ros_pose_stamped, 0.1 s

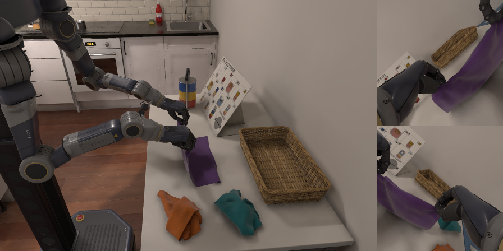R 553 -132 1011, 37 9 -93, 90 21 38, 0, tips 16 48 121, 23 55 124, 6 55 124, -10 43 56, -22 42 51. L 557 87 969, 37 -9 -93, -90 21 -38, 0, tips 16 -61 116, 24 -50 124, 5 -41 118, -10 -43 56, -22 -42 51. Base. Camera 499 -874 1604, 7 83 -55, 100 -8 0
right_pose: {position: {x: 0.5534, y: -0.1321, z: 1.0107}, orientation: {x: 0.610, y: 0.768, z: 0.152, w: 0.119}}
right_gripper: {position: 0.0000}
right_thumb: {thumb_x: 0.0161, thumb_y: 0.0480, thumb_z: 0.1211}
right_index: {index_x: 0.0232, index_y: 0.0547, index_z: 0.1238}
right_middle: {middle_x: 0.0057, middle_y: 0.0552, middle_z: 0.1240}
right_ring: {ring_x: -0.0100, ring_y: 0.0434, ring_z: 0.0558}
right_little: {little_x: -0.0216, little_y: 0.0419, little_z: 0.0506}
left_pose: {position: {x: 0.5571, y: 0.0875, z: 0.9693}, orientation: {x: -0.611, y: 0.768, z: -0.151, w: 0.119}}
left_gripper: {position: 0.0000}
left_thumb: {thumb_x: 0.0158, thumb_y: -0.0607, thumb_z: 0.1159}
left_index: {index_x: 0.0240, index_y: -0.0499, index_z: 0.1240}
left_middle: {middle_x: 0.0050, middle_y: -0.0405, middle_z: 0.1181}
left_ring: {ring_x: -0.0101, ring_y: -0.0434, ring_z: 0.0558}
left_little: {little_x: -0.0218, little_y: -0.0417, little_z: 0.0508}
base: {forward: 0.0000, left: 0.0000, turn_left: 0.000}

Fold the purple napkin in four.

right_pose: {position: {x: 0.5435, y: -0.1318, z: 1.0001}, orientation: {x: 0.610, y: 0.768, z: 0.152, w: 0.119}}
right_thumb: {thumb_x: 0.0166, thumb_y: 0.0577, thumb_z: 0.1167}
right_index: {index_x: 0.0220, index_y: 0.0492, index_z: 0.1216}
right_middle: {middle_x: 0.0060, middle_y: 0.0498, middle_z: 0.1210}
right_ring: {ring_x: -0.0103, ring_y: 0.0428, ring_z: 0.0563}
right_little: {little_x: -0.0212, little_y: 0.0419, little_z: 0.0506}
left_pose: {position: {x: 0.5461, y: 0.0875, z: 0.9582}, orientation: {x: -0.612, y: 0.768, z: -0.150, w: 0.119}}
left_thumb: {thumb_x: 0.0193, thumb_y: -0.0723, thumb_z: 0.1083}
left_index: {index_x: 0.0194, index_y: -0.0366, index_z: 0.1169}
left_middle: {middle_x: 0.0049, middle_y: -0.0390, middle_z: 0.1169}
left_ring: {ring_x: -0.0104, ring_y: -0.0430, ring_z: 0.0559}
left_little: {little_x: -0.0214, little_y: -0.0416, little_z: 0.0511}
base: {forward: 0.0000, left: -0.0001, turn_left: 0.000}
